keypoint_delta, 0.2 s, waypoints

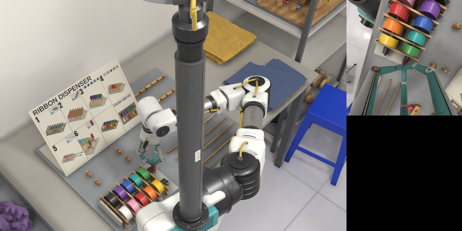R -83 1365 971, 0 100 0, -63 0 78, 0, tips 0 -7 199, 5 3 200, -5 2 200. Base. Camera 1449, 0 75 66, 100 0 0

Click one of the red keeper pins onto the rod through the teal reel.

R500517500t500512495i484491492m516491492 B500500500
